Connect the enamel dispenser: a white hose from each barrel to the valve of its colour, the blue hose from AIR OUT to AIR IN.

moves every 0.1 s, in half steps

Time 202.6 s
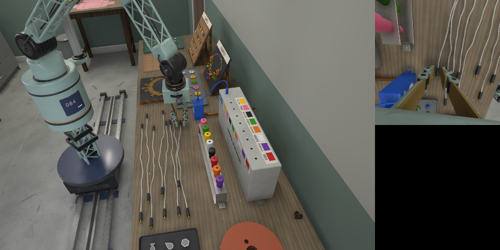C542 R479705489500599512400500496017e420523505

R500506500500500500491
R500504500500500500492
R500504500500500500494
R500504500500500500494
R500504500500500500494
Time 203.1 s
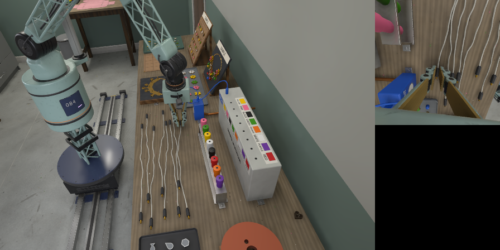C542 R479705489500599512400500496011e420523505

hold
hold
R500478500502502501500
R498452499503510502500
R499430495509534508500
R503428490516560512500
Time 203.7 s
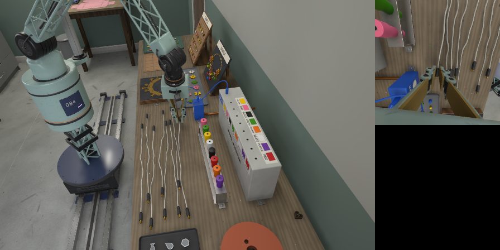C542 R479697488500599514400499507011e416518506

R506438485524578519500
R506448482527584521500
R507458476529584522500
R506460474529584522500
R509462468531584523500
